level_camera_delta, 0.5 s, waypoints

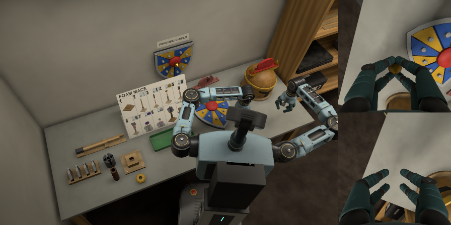R 678 1380 965, 0 100 0, -78 0 62, 22, tips 19 -19 131, 19 19 131, -19 19 131, -19 -19 131. L 413 1397 918, 1 100 0, -77 0 64, 0, tips 19 8 130, 19 -5 130, -19 -7 130, -19 7 131. Base. Camera 1515, 0 83 56, 100 0 0

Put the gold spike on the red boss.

R500500500500499500499t500500500i500500500m500500500r500500500 L390500610499418500500t500498499i500503499m500503498r500495498 B500500500
